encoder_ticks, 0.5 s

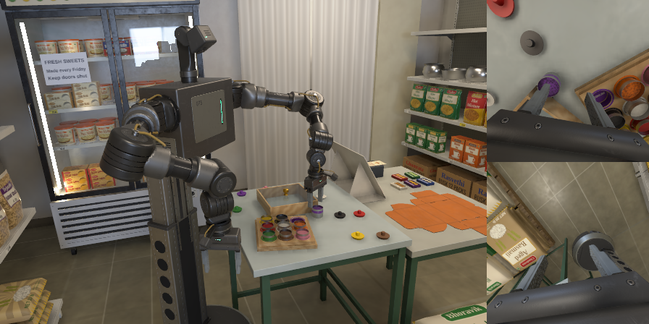R joints 92 57 -119 119 -65 -12 37, 401 -381 176, 0 0 -100, -93 -37 0, 80. L joints 79 44 -116 104 -59 -16 -48, 441 321 91, 0 0 -100, -27 -96 0, 67. Torso joints 924. Camera 913 -1105 786, -48 82 -31, 87 49 -5
3095,2702,692,3405,1308,1912,2472,80,2942,2545,731,3229,1378,1870,1506,67,924

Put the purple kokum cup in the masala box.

3096,2701,692,3406,1308,1911,2473,80,2911,2592,722,3179,1428,1875,1408,67,924
